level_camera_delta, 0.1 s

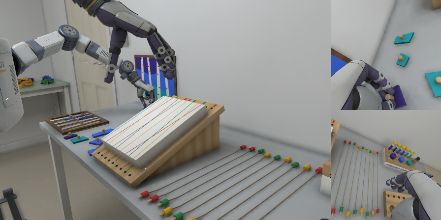R -56 66 511, 0 100 0, 97 0 24, 96, tips 15 -12 123, 21 106 124, 4 106 125, -13 107 122, -28 104 102. L -113 335 1331, 0 100 0, -98 0 20, 6, tips 15 -35 124, 23 -56 125, 6 -56 125, -10 -41 64, -21 -39 58. Base. Camera 397, -1 27 96, 100 5 0

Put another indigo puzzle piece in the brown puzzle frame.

R500500500 L496500499500503500497t500498499i500501499m500501499r500500500l500500500 B500500500
